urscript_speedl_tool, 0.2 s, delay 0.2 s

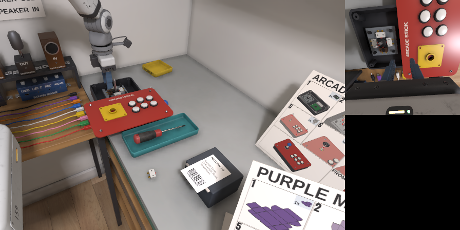R -220 435 706, 0 100 0, 49 0 -87, 35. Base. Camera 554, 4 63 77, 100 -6 0

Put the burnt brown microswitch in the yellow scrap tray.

speedl(in_tool([0.008, -0.060, -0.002, 0.00, 0.00, 0.00]), a=5)
rq_move(174)
set_base([0.000, 0.000, 0.00])
